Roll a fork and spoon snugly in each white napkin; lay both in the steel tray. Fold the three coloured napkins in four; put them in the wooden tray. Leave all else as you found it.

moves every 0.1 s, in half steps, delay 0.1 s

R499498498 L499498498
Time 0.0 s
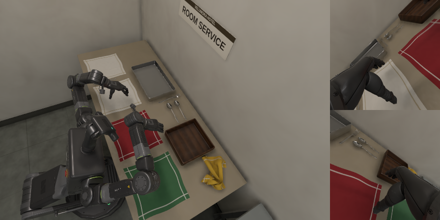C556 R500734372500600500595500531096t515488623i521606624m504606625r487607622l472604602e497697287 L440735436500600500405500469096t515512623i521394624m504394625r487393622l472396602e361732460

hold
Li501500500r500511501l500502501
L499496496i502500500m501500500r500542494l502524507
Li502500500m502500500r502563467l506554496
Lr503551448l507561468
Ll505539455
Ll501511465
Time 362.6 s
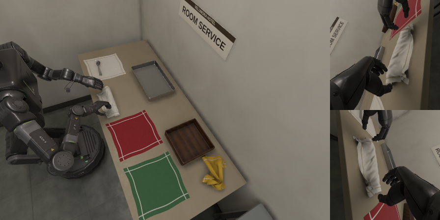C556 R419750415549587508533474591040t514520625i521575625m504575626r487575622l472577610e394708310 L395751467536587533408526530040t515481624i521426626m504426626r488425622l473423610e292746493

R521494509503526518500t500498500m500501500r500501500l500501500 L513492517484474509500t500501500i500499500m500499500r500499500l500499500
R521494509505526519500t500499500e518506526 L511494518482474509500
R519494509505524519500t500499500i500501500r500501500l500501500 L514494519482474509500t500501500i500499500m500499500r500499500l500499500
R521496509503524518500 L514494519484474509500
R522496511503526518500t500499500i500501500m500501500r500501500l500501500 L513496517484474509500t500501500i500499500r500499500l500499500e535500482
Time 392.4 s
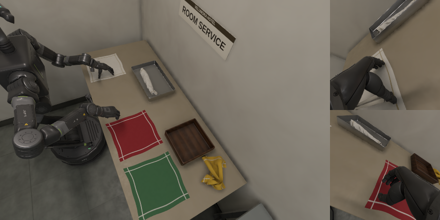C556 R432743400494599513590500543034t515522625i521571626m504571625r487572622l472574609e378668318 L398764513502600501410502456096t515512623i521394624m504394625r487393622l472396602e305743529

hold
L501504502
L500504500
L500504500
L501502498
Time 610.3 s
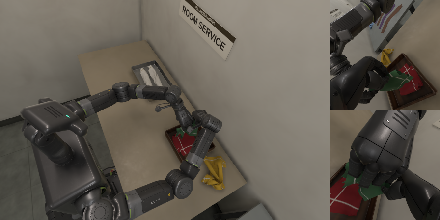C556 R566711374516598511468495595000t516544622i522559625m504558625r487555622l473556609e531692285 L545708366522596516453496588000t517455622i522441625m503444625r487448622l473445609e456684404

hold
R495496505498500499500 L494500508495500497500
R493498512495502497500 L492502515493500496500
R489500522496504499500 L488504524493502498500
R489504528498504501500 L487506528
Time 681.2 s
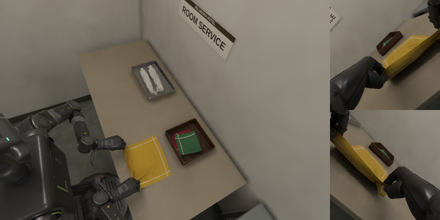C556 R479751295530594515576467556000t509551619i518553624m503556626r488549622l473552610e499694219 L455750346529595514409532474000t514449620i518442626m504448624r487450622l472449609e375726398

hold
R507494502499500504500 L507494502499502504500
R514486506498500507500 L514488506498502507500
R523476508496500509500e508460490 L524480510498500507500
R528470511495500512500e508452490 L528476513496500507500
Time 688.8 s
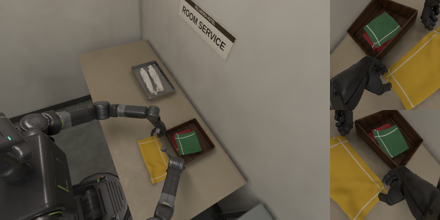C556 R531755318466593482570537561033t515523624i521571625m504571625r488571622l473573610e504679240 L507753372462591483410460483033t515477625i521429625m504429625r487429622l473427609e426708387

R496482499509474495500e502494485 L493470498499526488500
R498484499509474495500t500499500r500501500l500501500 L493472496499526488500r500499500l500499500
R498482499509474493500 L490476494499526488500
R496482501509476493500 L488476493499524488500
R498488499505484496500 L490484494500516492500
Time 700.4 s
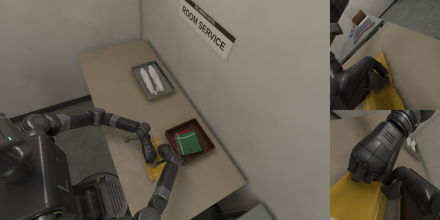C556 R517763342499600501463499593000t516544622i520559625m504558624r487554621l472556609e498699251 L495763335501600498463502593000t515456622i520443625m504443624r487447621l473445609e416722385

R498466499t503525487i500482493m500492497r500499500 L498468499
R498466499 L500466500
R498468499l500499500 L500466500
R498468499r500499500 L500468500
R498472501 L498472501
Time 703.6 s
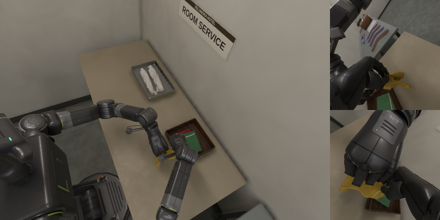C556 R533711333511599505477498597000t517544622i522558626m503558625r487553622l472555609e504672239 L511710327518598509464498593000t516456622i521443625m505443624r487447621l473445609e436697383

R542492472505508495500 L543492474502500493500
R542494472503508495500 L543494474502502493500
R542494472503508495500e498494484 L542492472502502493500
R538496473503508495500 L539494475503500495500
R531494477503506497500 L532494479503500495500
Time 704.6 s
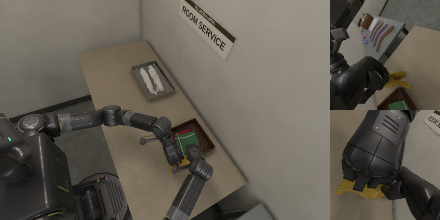C556 R551709322517598508487494599000t517544622i522558626m503558625r487553622l472555609e504672232 L528709317524596512465497594000t516456622i521443625m505443624r487447621l473445609e447689367

hold
hold
hold
hold
R497496503 L497496503
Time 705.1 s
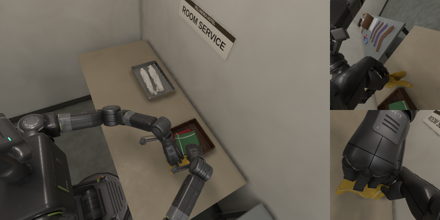C556 R551709322517598508487494599000t517544622i522558626m503558625r487553622l472555609e504672232 L528709317524596512465497594000t516456622i521443625m505443624r487447621l473445609e447689367

hold
hold
R496498501
L496498501
hold
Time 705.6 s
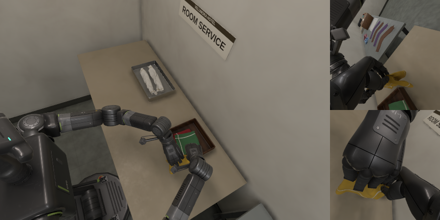C556 R550709322517598508487494599000t517544622i522558626m503558625r487553622l472555609e504672232 L528708317524596512465497594000t516456622i521443625m505443624r487447621l473445609e447689368

hold
hold
B503500502
B512499506
B525498513
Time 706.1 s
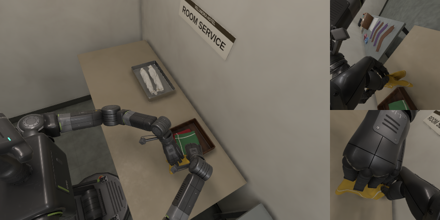C556 R551709323517598508487494599000t517544622i522558626m503558625r487553622l472555609e505672233 L528708318524596512465497594000t516456622i521443625m505443624r487447621l473445609e447689368

B537498519
B545498523
B549498524
B547498524
B541498521
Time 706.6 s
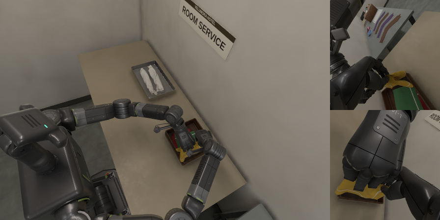C556 R568710344516598509480494598000t517544622i522558626m503558625r487553622l472555609e526672249 L546709337523596514458497591000t516456622i521443625m505443624r487447621l473445609e459689379

B531498516
B518499509
hold
hold
hold
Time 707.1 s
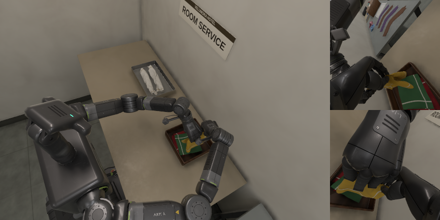C556 R575709356516598510476494597000t517544622i522558626m503558625r487553622l472555609e540672260 L554709348523596515454497589000t516456622i521443625m505443624r487447621l473445609e467689389

hold
L504502505500500500500
hold
hold
hold
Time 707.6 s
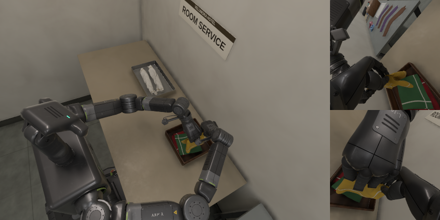C556 R575709356516598510476494597000t517544622i522558626m503558625r487553622l472555609e540672261 L554709348523596515454497589000t516456622i521443625m505443624r487447621l473445609e467689388

hold
hold
hold
hold
hold
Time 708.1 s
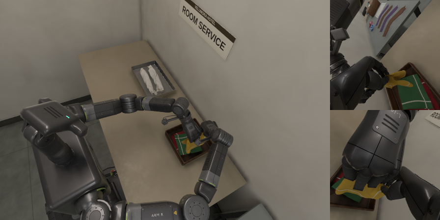C556 R575709355516598510476494597000t517544622i522558626m503558625r487553622l472555609e540672260 L553709348523596515454497589000t516456622i521443625m505443624r487447621l473445609e467689388

hold
hold
hold
hold
hold
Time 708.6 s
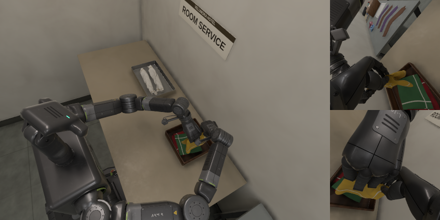C556 R575709355516598510476494597000t517544622i522558626m503558625r487553622l472555609e540672260 L553708348523596515454497589000t516456622i521443625m505443624r487447621l473445609e467689388

hold
hold
hold
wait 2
R494496508498500499500 L494496508498500499500
R490496515 L490494517493502498500
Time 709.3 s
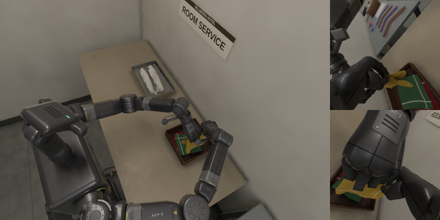C556 R575709355516598510476494597000t517544622i522558626m503558625r487553622l472555609e540672260 L553708348523596515454497589000t516456622i521443625m505443624r487447621l473445609e467689388

R486496525498500499500 L487496527
R485498529498502501500 L484498531
R484498533499502502500 L481500536499502502500
R483500536499504502500 L480500541499504502500
R480500541 L479502543499504502500
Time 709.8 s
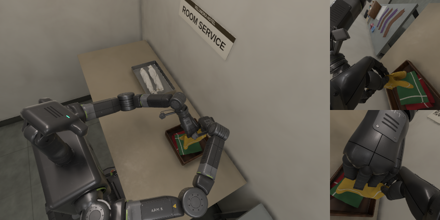C556 R572709362515599508477496597000t517544622i522558626m503558625r487553622l472555609e539671266 L550708355523597511456500590000t516456622i521443625m505443624r487447621l473445609e464691392

R480502541501502502500 L479502543501502502500
R480502541501504502500 L479502543501502504500
R480502541499504502500 L481504543501504504500
R480504541499504502500 L481506545499504504500
R480508541501504502500e488498541 L479508545499504502500
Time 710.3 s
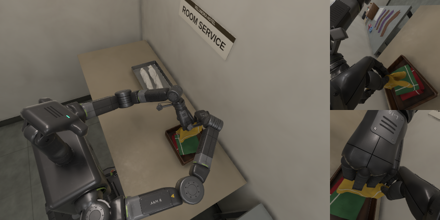C556 R568710373513599506480496598000t517544622i522558626m503558625r487553622l472555609e537671276 L546710367521597511459499591000t516456622i521443625m505443624r487447621l473445609e459692398

R480512541501504502500e488498539 L479510543
R481512538501504502500 L480512541499502502500
R484516533499504502500 L484516533499502504500
R488518526499504502500 L487518528
R491522519499504502500 L491524519499500502500
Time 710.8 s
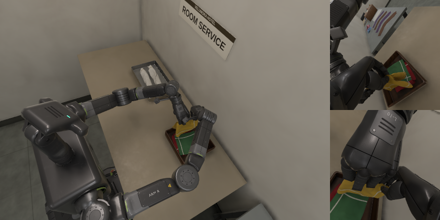C556 R563715384511599505484497599000t517544622i522558626m503558625r487553622l472555609e534672286 L541714377519598509461499592000t516456622i521443625m505443624r487447621l473445609e455694402

R493524512 L494524514499500502500
R494522508501502502500 L494520508
R497518503 L495516505
hold
R498500499 L498502499
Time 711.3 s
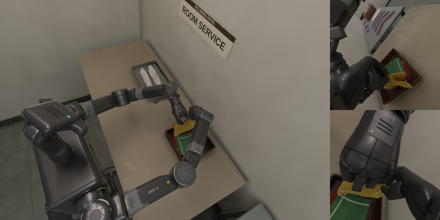C556 R562720387509599505486497599000t517544622i522558626m503558625r487553622l472555609e532675290 L540720381517598508461499592000t516456622i521443625m505443624r487447621l473445609e453696403

R498498499
L498498499
hold
hold
L499496498
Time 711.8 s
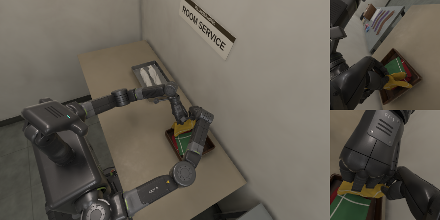C556 R562721387509599505486497599000t517544622i522558626m503558625r487553622l472555609e532675290 L540720381517598508461499592000t516456622i521443625m505443624r487447621l473445609e453697403

R499496496
hold
hold
hold
R498498499
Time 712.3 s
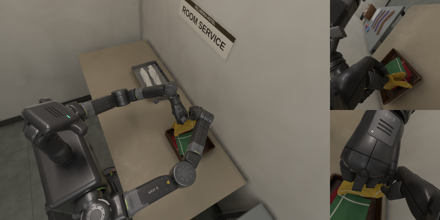C556 R563720386509599505486497599000t517544622i522558626m503558625r487553622l472555609e532675290 L540720381517598508461499592000t516456622i521443625m505443624r487447621l473445609e453697403

L499498496
R497504497 L499504496
R498510494499502498500 L498510494
R502518491 L500516492
R503520487 L503520487
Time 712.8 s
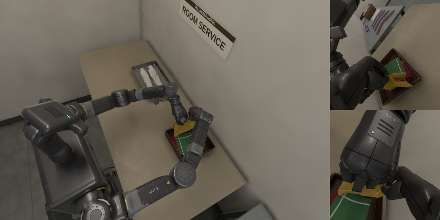C556 R563722386510599504486497599000t517544622i522558626m503558625r487553622l472555609e532676290 L540721380517598508461499592000t516456622i521443625m505443624r487447621l473445609e453697403

R507520479 L507522479
R511518472 L511520472
R510520470 L512520470
R510522470 L510520470
R509520473 L509522473
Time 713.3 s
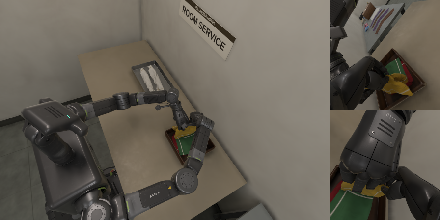C556 R565728380510599504486497599000t517544622i522558626m503558625r487553622l472555609e534679284 L543727374517598508461499592000t516456622i521443625m505443624r487447621l473445609e455700400

R510520475 L510522475500500500500
R509524473 L510524475
R509524473e503508482 L510522475e508502485
R509522473 L508524475
R510522475 L508522475
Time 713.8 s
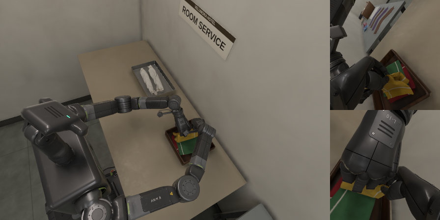C556 R568735373510599504486497599000t517544622i522558626m503558625r487553622l472555609e536683278 L546734367517598508461499592000t516456622i521443625m505443624r487447621l473445609e457702396

R508526475 L507526473
R509524473 L510524475500502500500
R509522473 L508522475
R509522473 L507522473
R508522475 L508524475
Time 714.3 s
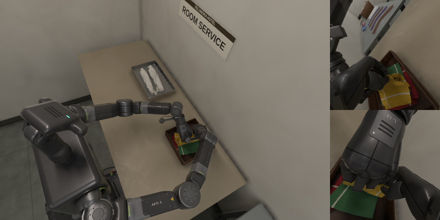C556 R571742366510599504486497599000t517544622i522558626m503558625r487553622l472555609e537686273 L549741361517598508462499592000t516456622i521443625m505443624r487447621l473445609e459704391

R508524475 L508524475
R509524473 L508524475502502499500
R509522473 L510524475
R507522473 L509522473
R510520475 L509522473e512498482
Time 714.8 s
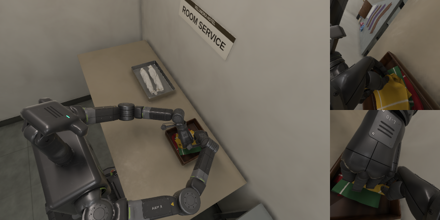C556 R574748359510599505486497599000t517544622i522558626m503558625r487553622l472555609e537690268 L552748354517598509463498593000t516456622i521443625m505443624r487447621l473445609e462706385

R508518477 L506520478e511494487
R507514479 L505516482e509492489
R504508484 L504510484e508494490
R501506487 L503506487e506494492
R498502494 L500502494e505496496
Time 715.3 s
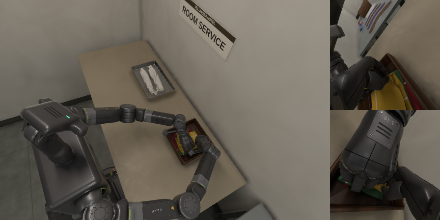C556 R577753354510599505487497599000t517544622i522558626m503558625r487553622l472555609e537693264 L554753348517598509463498593000t516456622i521443625m505443624r487447621l473445609e464705382

Le502498499
R498498501
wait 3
R496496501
hold
hold
R496498501
hold
hold
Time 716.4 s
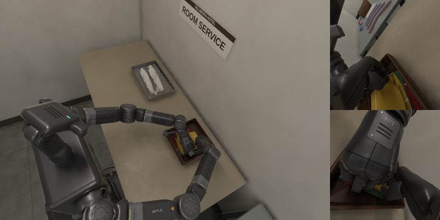C556 R577753353510599504486497599000t517544622i522558626m503558625r487553622l472555609e537693264 L554753348517598509463498593000t516456622i521443625m505443624r487447621l473445609e464705382

Rt502523488i498483493 Lt503477489i499516494
Rt500513495i498489496m501495498r500502500l500502500 Lt501488495i499510497m500504499r500498500l499498500
Rt499495501i499499499m501502500r500508500l500506500 Lt500505501i499499500m500497501r500492500l499492500
R498496499t499489502i500503500m501504500l501507500 L498496499t499511502i499495500m499495501l500492500
R498494499t499487502m500504500r500507500l501507500 L498494499t499512502r500493500l500493500e502488501
R498490499t499487501i500507500m500506500r500507500l500507500 L499492498t499512501i500493500m500494500r500493500l500494500e504484505
R499488498t499494500i500504500m500504500r500504500 L499488498t500506500i500496500m500497500r500496500l500496500e505484505
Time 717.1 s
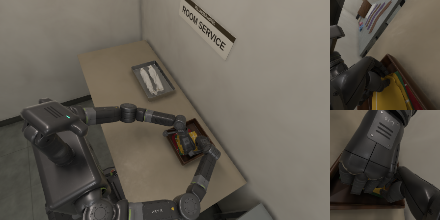C556 R577753353510599505486497599013t515533624i521561625m504561625r487561622l473563609e537693264 L555753347517598509463498593013t515467624i521439625m504438625r487439621l473437609e465704382

R499486496t500495500i500506500m500505500r500506500l500506500 L497486497t500505500i500495500m500495500r500494500l500494500e505488503
R501476496 L499476496l500496500e505480505
R499468496t500497500i500504500m500503500r500504500l500504500 L499470496t500504500i500496500m500496500r500496500l500496500e507474509
R499460496 L499462496i500498500e507470511
R498452499i500501500 L498452499e505472511
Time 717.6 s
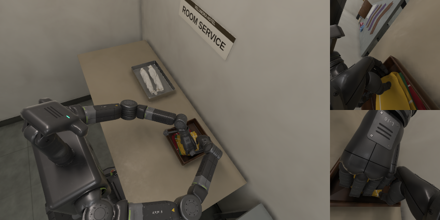C556 R577748352510599505486497599027t515526624i521568625m504567625r487569622l473570609e537691262 L555748347517598509463498593027t515474624i521432625m504432625r487431621l473430609e466699384

R498456501 L496456501e504478507
R496474501 L496474501
hold
hold
hold
hold
